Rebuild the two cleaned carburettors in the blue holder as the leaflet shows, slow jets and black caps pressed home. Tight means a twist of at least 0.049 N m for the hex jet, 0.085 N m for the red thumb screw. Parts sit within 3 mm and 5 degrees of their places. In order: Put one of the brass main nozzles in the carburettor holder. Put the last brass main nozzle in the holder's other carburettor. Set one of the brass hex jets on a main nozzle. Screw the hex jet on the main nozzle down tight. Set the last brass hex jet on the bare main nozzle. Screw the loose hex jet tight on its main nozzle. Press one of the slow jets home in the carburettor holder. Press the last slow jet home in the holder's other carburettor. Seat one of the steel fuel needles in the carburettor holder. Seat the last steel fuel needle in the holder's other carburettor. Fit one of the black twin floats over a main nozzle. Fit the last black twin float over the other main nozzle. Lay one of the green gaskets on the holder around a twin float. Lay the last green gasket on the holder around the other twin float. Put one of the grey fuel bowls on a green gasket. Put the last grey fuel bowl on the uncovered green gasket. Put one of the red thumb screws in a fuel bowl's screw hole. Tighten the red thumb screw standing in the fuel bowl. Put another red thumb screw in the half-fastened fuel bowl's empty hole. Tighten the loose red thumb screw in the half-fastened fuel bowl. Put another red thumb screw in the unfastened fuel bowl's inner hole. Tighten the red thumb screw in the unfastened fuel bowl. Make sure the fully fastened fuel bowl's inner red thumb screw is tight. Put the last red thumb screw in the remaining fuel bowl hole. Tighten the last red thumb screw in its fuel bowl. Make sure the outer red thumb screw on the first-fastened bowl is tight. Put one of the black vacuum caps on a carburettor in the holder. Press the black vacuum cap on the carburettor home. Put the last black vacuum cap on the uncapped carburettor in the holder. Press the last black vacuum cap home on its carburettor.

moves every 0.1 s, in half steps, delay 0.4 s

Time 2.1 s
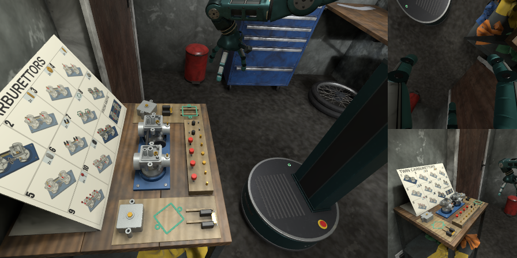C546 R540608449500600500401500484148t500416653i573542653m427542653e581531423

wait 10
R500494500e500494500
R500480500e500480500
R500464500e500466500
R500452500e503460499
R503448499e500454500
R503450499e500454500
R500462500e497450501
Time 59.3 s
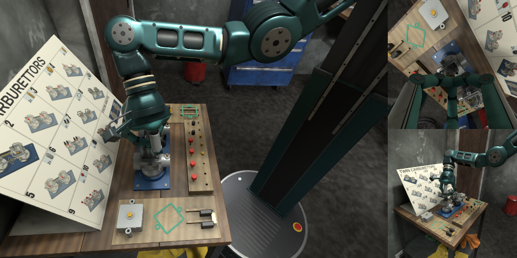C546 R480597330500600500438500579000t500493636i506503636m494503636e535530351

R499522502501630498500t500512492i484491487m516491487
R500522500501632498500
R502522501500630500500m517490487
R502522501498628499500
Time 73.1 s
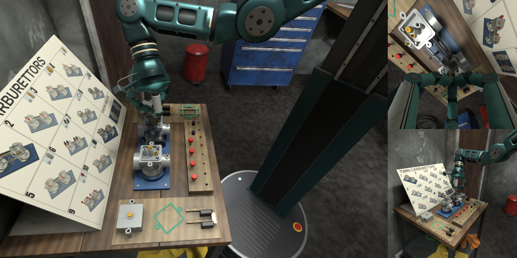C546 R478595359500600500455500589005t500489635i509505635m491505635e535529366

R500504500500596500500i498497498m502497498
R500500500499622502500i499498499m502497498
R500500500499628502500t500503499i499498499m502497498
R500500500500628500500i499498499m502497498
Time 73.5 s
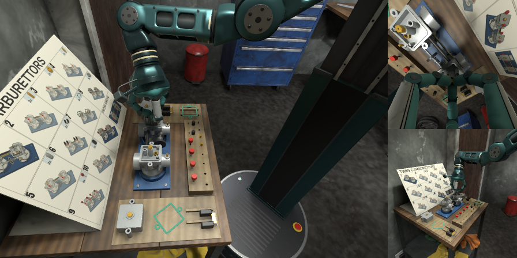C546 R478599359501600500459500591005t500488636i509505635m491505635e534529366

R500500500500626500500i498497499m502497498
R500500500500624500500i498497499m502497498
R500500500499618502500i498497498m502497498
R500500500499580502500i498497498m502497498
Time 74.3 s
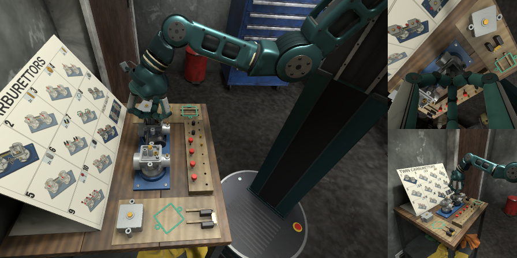C546 R478599359500600499596501528005t500489636i509505635m490506635e561548360

Ri499498499m502497499
Rt500501500i499499500m501499500
R500498500501494498500t500499500i501500500m499500500
R500496500501458498500
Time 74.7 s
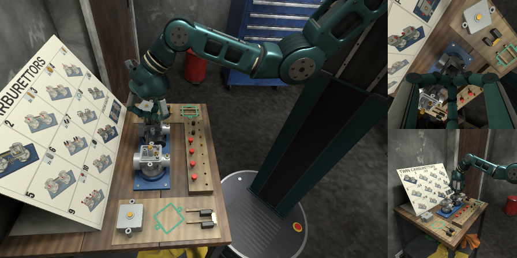C546 R478599359499600500597501525005t500489636i509505635m490506635e561549359

R500492500501412498500t500498499i502501499m498501499
R500492500500384500500t500498500
R499492502500374500500t500498500i502501500
R499494502498372499500m499501501
R498492499498372499500t500499500i501501501
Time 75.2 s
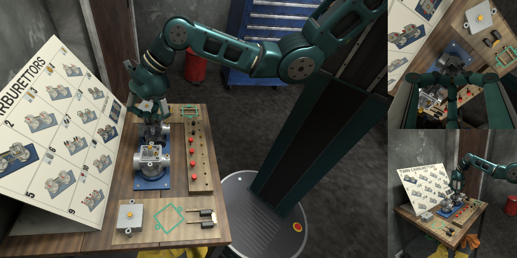C546 R478598359500600500591500542007t500488636i510506636m489506636e558547361

R498494499498374499500m499501501
R498494499500376500500
R501494498498412499500
R501496498498460499500
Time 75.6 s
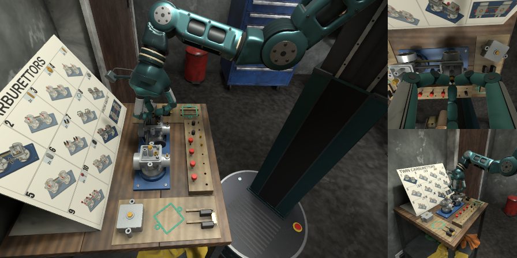C546 R478597360500600500525500597011t500486636i512507635m488507636e546539365

hold
hold
Rt500501500i499500500m501499500
Rt500505500i496498500m504498500
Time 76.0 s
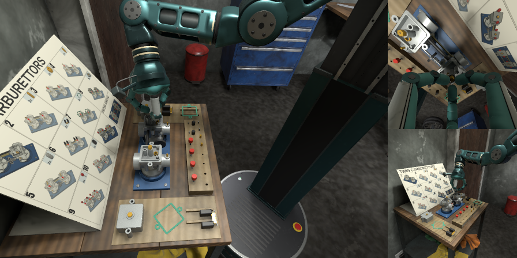C546 R478596359500600500456501590013t500485636i513507636m487507636e535529366

hold
Rt500504500i496498500m504498500
Rt500504500i496498500m504498500
Rt500504500i496498500m504498500
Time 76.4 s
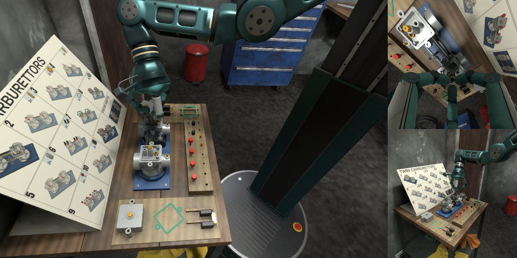C546 R478596359500600500455500589012t500486636i512507636m488507636e535529366

Rt500504500i496498500m504498500
R500510500t500501499i498499498m502499498
R500522500500502500500t500503498i496498497m504498497
R500520500500540500500
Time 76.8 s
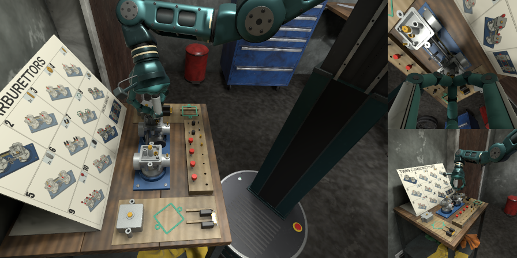C546 R478596359500600500455500589001t500492636i508504636m492505637e535529366

R500518500502588501500t500507497i491495495m509495495
R500518500501620498500t500511493i486492489m514492489
R500518500499628497500t500514491i482490485m518490485
R500518500498630499500
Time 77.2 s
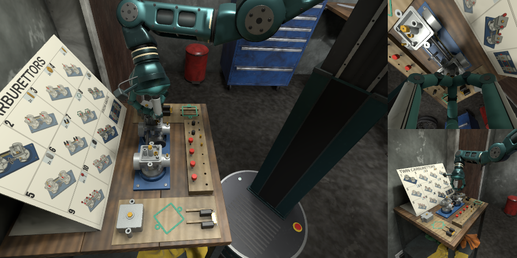C546 R478597359500600500457500590000t500492636i508504636m492504636e536530366

R500516500500630500500
R502516501500628500500
R502516501500622500500
R500506500500588500500
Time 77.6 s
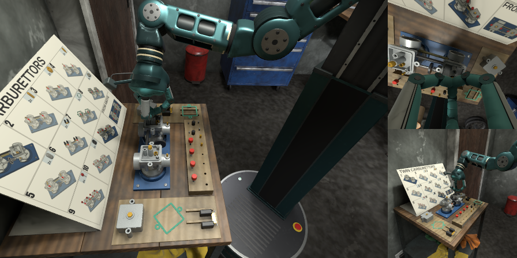C546 R478597359500600500535500594000t500494635i506503635m494504635e550543364

R500492500500542500500
R500490500501476498500
R500492500501418498500t500512491
R501496503500384500500
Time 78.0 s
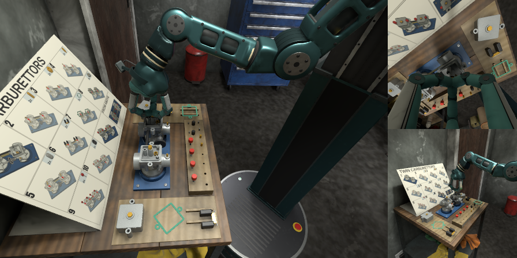C546 R478597359499600500594501535000t500494635i506503635m494504635e560548360

R499496502499374502500
R497498501499372502500
R496500499498372499500
R498500499498372499500
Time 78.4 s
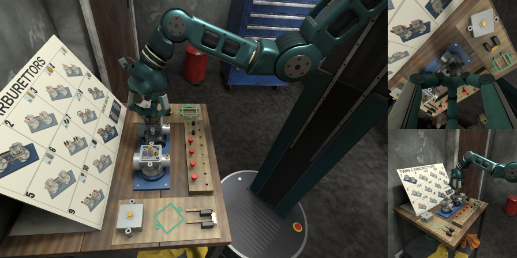C546 R478596359501600500581499558000t500494636i506503636m494504636e556546362

R498500499500374500500t500510493i487492489m514492489
R500508500500410500500t500505495i492495493m509495493
R501520498498458499500t500501499i497498498m503498498
R503522499500524500500t500500499i499499499m502499499
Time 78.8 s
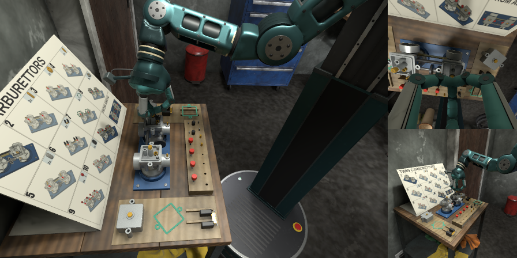C546 R478596360500600501517499599000t500494636i506503636m494504636e546539365

R500516500502582501500t500504498i495497496m506497496
R500516500501618498500t500508494i489493491m512493491
R500516500499630497500t500512492i484491487m516491487
R500516500498632499500
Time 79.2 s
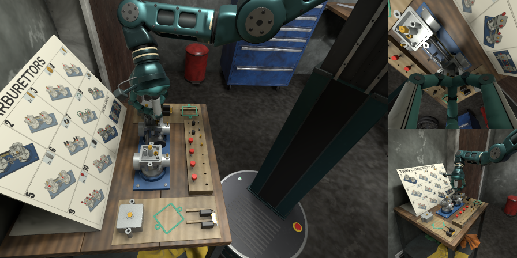C546 R478597359500600499456500590000t500493635i506504635m494504635e536530366

R500514500500632500500
R500514500500630500500t500512492
R501514498500626500500
R501506498499594502500
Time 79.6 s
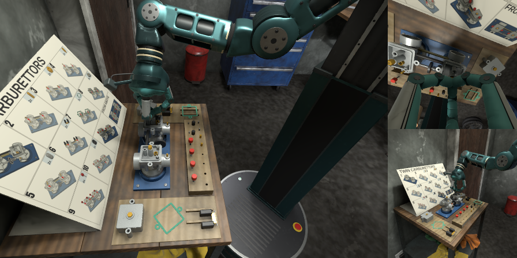C546 R478597359500600500532500595000t500493635i506504635m494504635e550542364

R500494500499548502500
R500488500500484500500
R500490500500426500500i484491486m516491486
R500494500500388500500t500512491
